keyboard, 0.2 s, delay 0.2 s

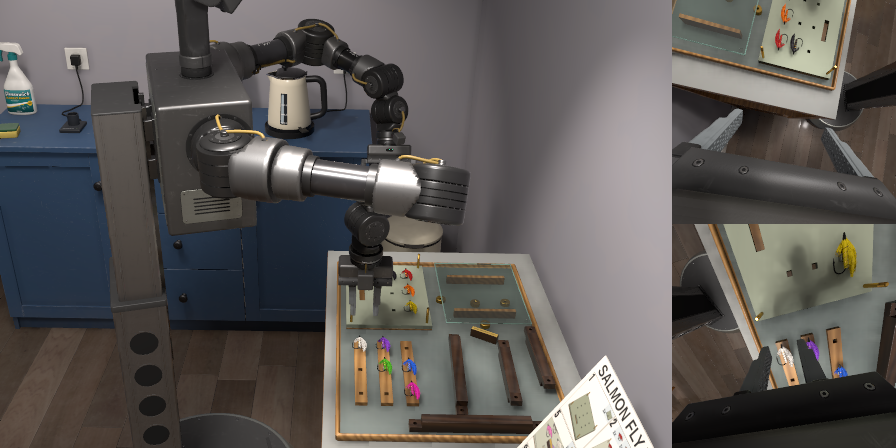R 74 943 1339, 1 100 1, 100 -1 -3, 36. L 147 877 1767, 0 90 -44, -100 0 0, 110. Base. Camera 1850, 1 48 88, 100 -1 0

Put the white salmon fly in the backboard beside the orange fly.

R> a2 f9 s9
